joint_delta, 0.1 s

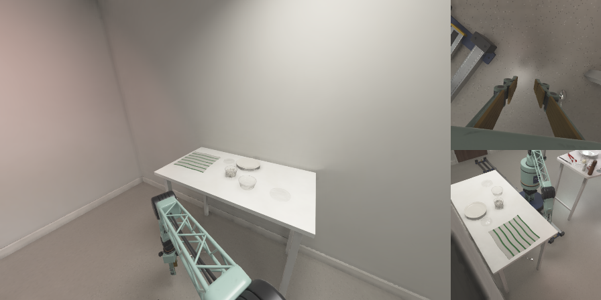R joints 24 99 67 0 16 122, 750 -320 160, -2 1 -100, 56 -83 -2, 50. Torso joints 57. Base. Camera 25 129 1523, 45 -80 -39, -87 -49 0

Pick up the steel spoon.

R500496506500497500500 T474 B500500500
